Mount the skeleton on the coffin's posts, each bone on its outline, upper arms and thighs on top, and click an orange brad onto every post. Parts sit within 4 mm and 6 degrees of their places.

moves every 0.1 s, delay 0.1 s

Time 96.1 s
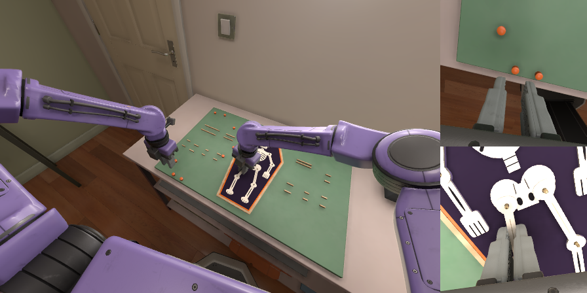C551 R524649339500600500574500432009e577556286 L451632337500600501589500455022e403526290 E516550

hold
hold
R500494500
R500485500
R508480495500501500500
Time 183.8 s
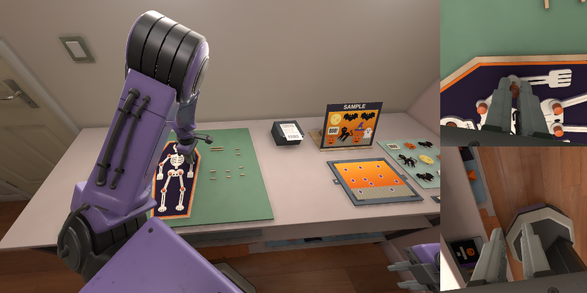C548 R613633258500600500506500400022e618552178 L468646359500600500473500404012e483524310 E535548

L501504501
L501506500500501499500
L500507500
L500506500
L500505500500500500500
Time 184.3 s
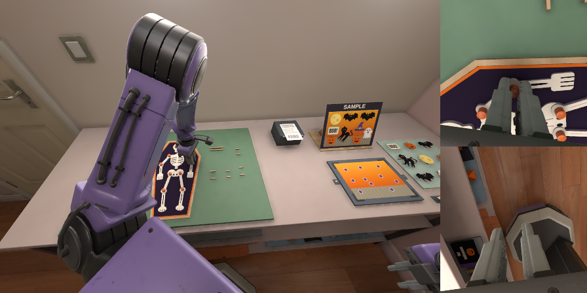C548 R613633258500600500506500400022e618552178 L468648359500600500472500404012e482525312 E535548

hold
L500502500
hold
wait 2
L500500500500500500510
hold
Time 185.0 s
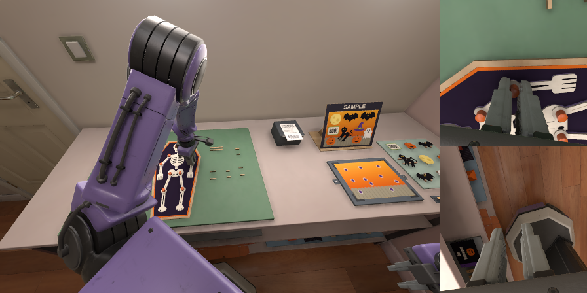C548 R613633258500600500506500400022e618552178 L468649359500600500472500404012e482525313 E535548

hold
hold
L500496500
L500489500
L499486496
L497490489
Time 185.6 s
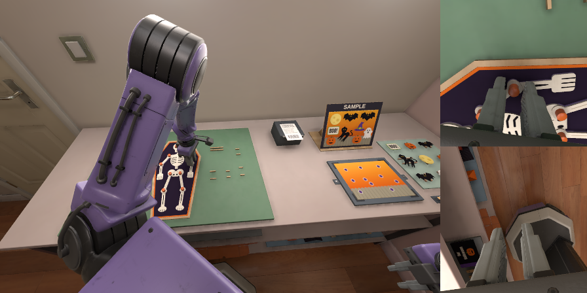C548 R613633258500600500506500400022e618552178 L468648359500600500472500404022e482525312 E535548

L496497487
L497504491
L499508496
L500511499
L500511500
